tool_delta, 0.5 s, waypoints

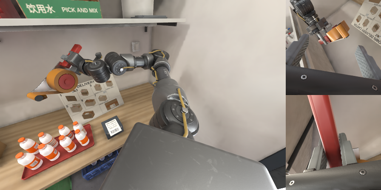R -364 157 478, -88 -8 46, 19 84 51, 22. L -477 196 139, 56 22 80, -70 64 31, 84. Base. Head -68 38. Camera 660, 0 62 79, 100 0 0

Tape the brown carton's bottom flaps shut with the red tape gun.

R499498500500500501478 L501499497500500500500 B500500642
